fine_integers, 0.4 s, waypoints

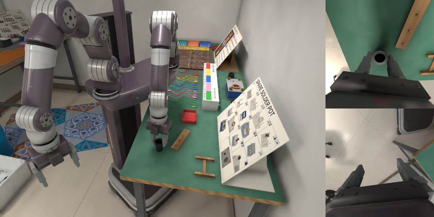R 239 -500 939, 0 0 -100, 0 100 0, 94. L 306 -119 853, 0 0 -100, 94 34 0, 45. Base. Camera 756 -555 1482, -57 58 -58, 71 70 0
23882,-49994,93940,4,-31398,-24,9400,30623,-11935,85319,-17987,-25728,-63,4476,0,0,0

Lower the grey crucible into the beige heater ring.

23896,-49946,93952,3,-31405,-14,9400,30602,-11988,89370,-18164,-25610,-66,4178,15,46,-2
